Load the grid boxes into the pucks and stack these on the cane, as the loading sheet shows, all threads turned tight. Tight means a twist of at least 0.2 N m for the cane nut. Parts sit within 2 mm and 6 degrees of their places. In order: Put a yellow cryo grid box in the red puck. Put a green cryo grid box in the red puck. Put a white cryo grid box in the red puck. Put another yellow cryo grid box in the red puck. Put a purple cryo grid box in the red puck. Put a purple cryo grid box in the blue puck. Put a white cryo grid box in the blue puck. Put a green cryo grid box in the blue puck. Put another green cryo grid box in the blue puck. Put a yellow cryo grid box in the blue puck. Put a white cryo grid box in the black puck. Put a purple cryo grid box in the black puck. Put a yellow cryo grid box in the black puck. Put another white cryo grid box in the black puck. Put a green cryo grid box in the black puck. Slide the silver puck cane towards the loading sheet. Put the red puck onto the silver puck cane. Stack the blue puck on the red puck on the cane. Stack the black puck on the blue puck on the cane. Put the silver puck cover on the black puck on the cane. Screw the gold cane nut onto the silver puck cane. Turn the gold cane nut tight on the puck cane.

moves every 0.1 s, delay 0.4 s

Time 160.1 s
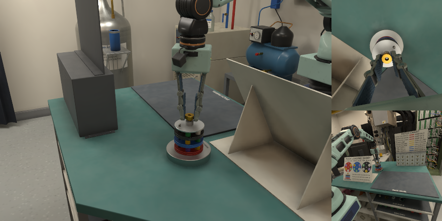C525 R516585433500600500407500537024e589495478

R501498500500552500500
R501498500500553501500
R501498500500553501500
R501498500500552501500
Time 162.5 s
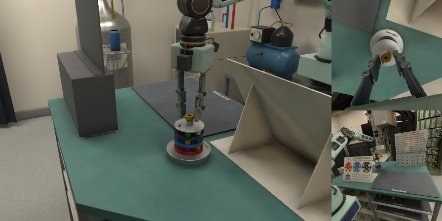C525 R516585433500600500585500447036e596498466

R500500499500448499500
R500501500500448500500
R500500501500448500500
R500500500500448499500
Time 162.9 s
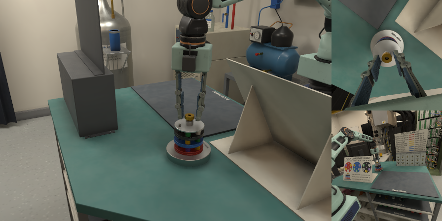C525 R516585433500600501600500496036e595498468

R499500500500447500500
R500501500501447500500
R501499500501449500500
R500500500500449499500
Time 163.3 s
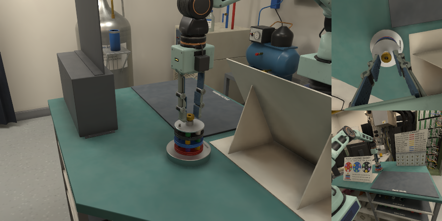C525 R516585433500600500574500567036e594496471

R500500501500448499500
R500500501501448500500
R500499499501448500500
R500500499500447499500
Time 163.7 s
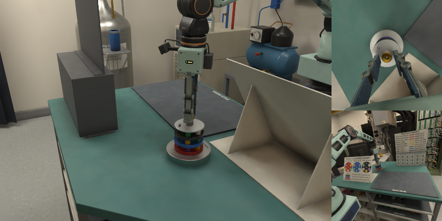C525 R516585433500600500504500600036e592495474

R500501500500448499500
R500501501500448500500
R500500500500448500500e498499504
R500500500501448500500
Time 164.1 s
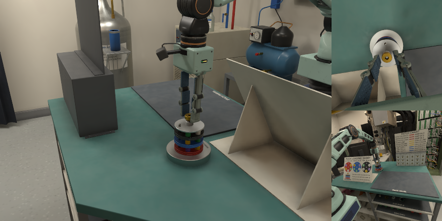C525 R516585433500600500432500573036e590495477

R500500499501448499500
R500500500500449499500
R500500501500449500500
R501500500500447500500
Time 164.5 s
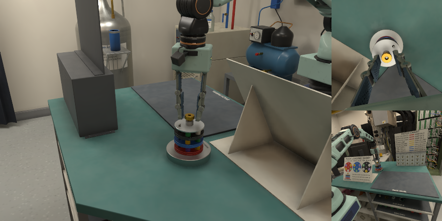C525 R516585433500600500400500503036e589494479

R500500500500448500500
R500501500501448499500
R500500500501448499500
R500500499500448500500
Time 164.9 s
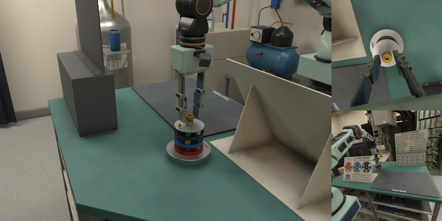C525 R516585433500600500420500440036e587495482

R500501500500451500500
R500501500500469500500
hold
hold
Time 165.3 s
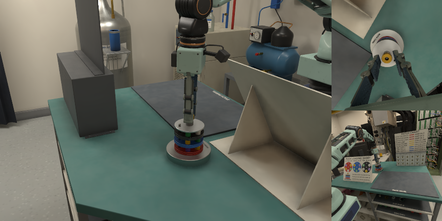C525 R516585433500600500496500400036e585496485

hold
R500500500500500500480
hold
hold
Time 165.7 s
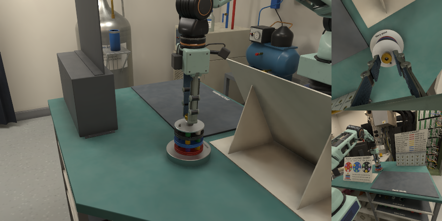C525 R516585433500600500523500403036e584496486

hold
hold
hold
R500500500500512500500
R500500500500533500500
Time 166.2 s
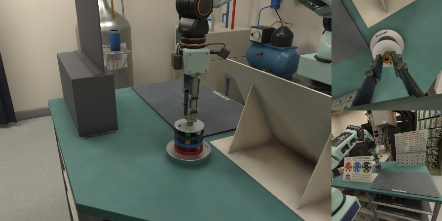C525 R516585433500600500523500403024e584496486

R500500500499547500500
R500500500499552500500
R500500500500552501500
R500500500500553501500
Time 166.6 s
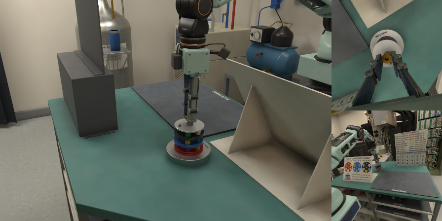C525 R516585433500600500516500401024e584496486

R500500500500552501500
R500499500499552500500
R500499500499552501500
R500499500500552501500
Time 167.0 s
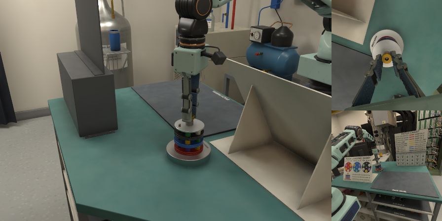C525 R516585433500600500438500422024e586495483

R500499500500553501500
R500499500500553501500
R500499501500552501500
R501499500500552501500
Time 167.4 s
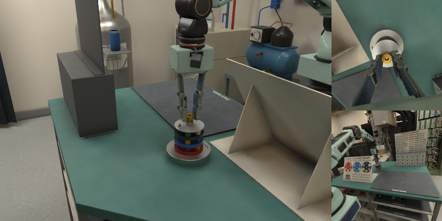C525 R516586433500600499401500489024e588495480

R501499500500552501500
R501498500500553501500
R501498500500552501500
R501498500500553501500
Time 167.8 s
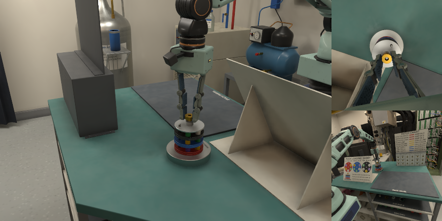C525 R516586433500600500422500562024e590495477

R501498500500552500500
R501498500500552500500
R501498500500551501500
R501498500500553501500
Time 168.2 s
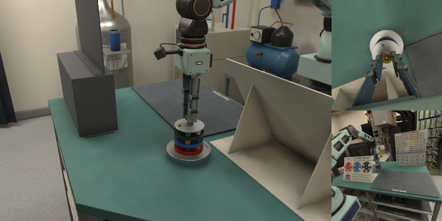C525 R516586433500600500489500599024e592495474

R501498500499552501500
R501498500499552501500
R501498499500552501500
R501497499500552501500
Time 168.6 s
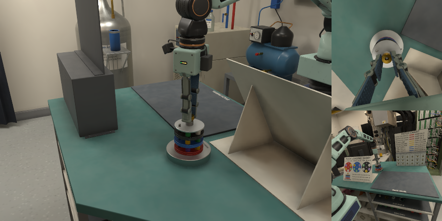C525 R516586433500600501562499578024e593497471

R500497499500552501500e507503492
R500497499499552501500
R500497499500542501500
R500497499500520501500
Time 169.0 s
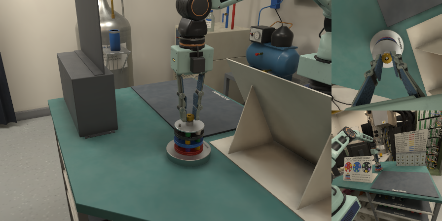C525 R516586433501600500598499521024e594498469

R500497499500505501500
hold
hold
R500497499500499501512
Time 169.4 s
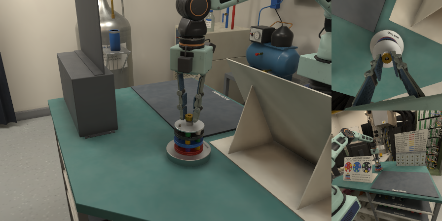C525 R516586433501600500585499448024e596500466

hold
hold
R500501501500500500500
R500501501500488500500
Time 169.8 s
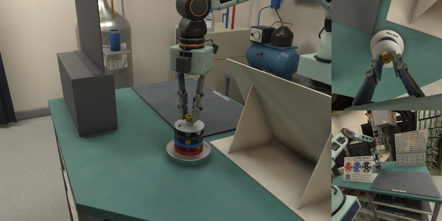C525 R516586433501600500585500447025e596499466

R500501501500467500500
R500500501500453500500
R500500501501449499500
R500500500501448499500
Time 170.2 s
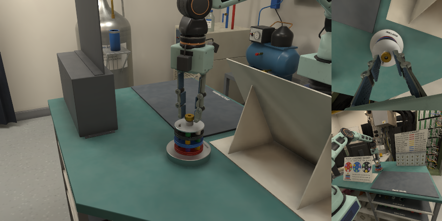C525 R516585433500600500588500453036e596499466

R500501500500447500500
R500500500500447500500
R500499500500449500500
R500500499500448499500
